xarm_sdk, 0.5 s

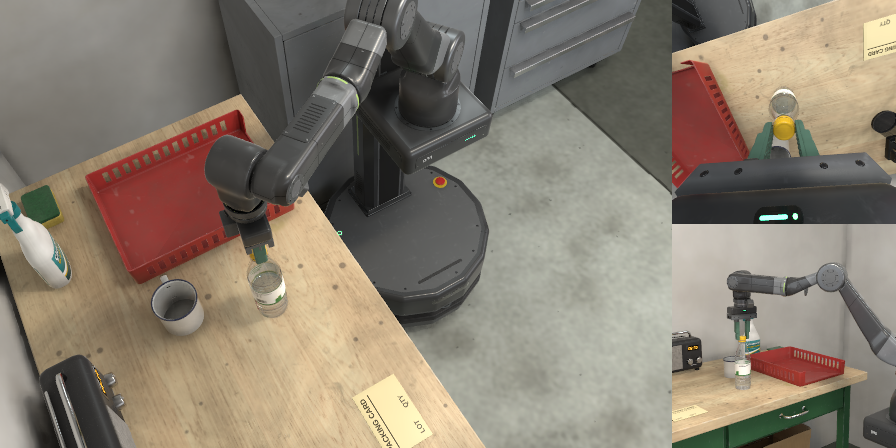R 369 -583 1118, 0 -1 -100, 99 -17 0, 31. Camera 976 -721 2083, -50 24 -83, 50 87 -5
arm.set_servo_cartesian([369.4, -583.0, 1118.1, 179.7, 0.7, 80.2])
arm.set_gripper_position(237)

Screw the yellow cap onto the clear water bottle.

arm.set_servo_cartesian([370.6, -583.8, 1098.2, 179.9, -0.1, 22.3])
arm.set_gripper_position(161)
